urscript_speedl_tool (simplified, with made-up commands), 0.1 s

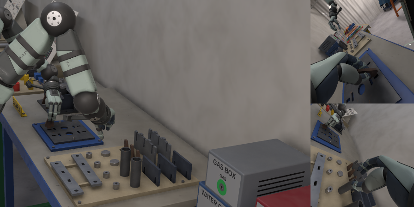R -121 601 1436, 7 94 34, 19 -35 92, 30, tips 13 18 105, 20 61 105, 5 60 105, -8 34 56. L -368 729 1840, -2 98 -21, -47 17 86, 3, tips 13 -32 104, 20 -47 105, 5 -48 105, -9 -36 47. Base. Camera 1645, 2 33 94, 100 -7 0

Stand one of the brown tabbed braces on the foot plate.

right: speedl(in_tool([0.000, 0.000, 0.000, 0.00, 0.00, 0.00]), a=5)
right: rq_move(160)
right: set_thumb([0.000, 0.000, 0.000])
right: set_index([0.000, 0.000, 0.000])
right: set_middle([0.000, 0.000, 0.000])
right: set_ring([0.000, 0.000, 0.000])
left: speedl(in_tool([0.000, 0.000, 0.000, 0.00, 0.00, 0.00]), a=5)
left: rq_move(255)
left: set_thumb([0.000, 0.000, 0.000])
left: set_index([0.000, 0.000, 0.000])
left: set_middle([0.000, 0.000, 0.000])
left: set_ring([0.000, 0.000, 0.000])
set_base([0.000, 0.000, 0.00])
